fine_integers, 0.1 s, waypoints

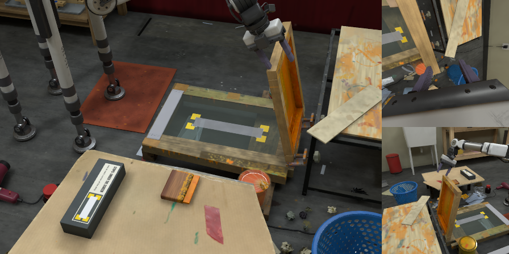R 877 -174 527, 52 -3 -85, 85 -6 52, 65. Base. Camera 958 -1358 1359, -22 70 -68, 97 25 -5
87653,-17439,52732,19673,18430,5222,6471,0,0,0

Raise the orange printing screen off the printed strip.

95104,-17941,52866,19235,18099,5750,5825,9,-2,1
